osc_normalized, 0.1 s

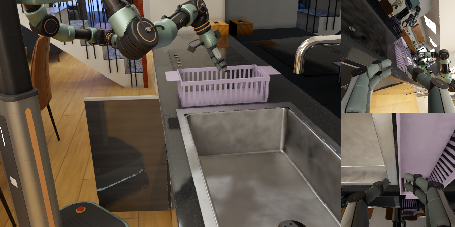R 478 -464 735, 29 -34 -89, 70 71 -4, 31, tips 0 -27 145, 12 21 146, -12 21 146. L 564 64 730, 21 -96 -20, -51 -29 81, 34, tips 0 28 145, 12 -23 146, -12 -23 146. Camera -606 -1155 1086, 69 61 -39, 65 -76 -4

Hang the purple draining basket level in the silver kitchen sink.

[0.005, -0.006, -0.023, -0.014, 0.008, -0.015, 0.66, 0.000, 0.036, -0.012, 0.000, -0.028, -0.006, 0.000, -0.028, -0.006, -0.037, -0.083, -0.026, -0.017, 0.099, -0.027, 0.47, 0.000, 0.000, 0.000, 0.000, 0.000, 0.000, 0.000, 0.000, 0.000]
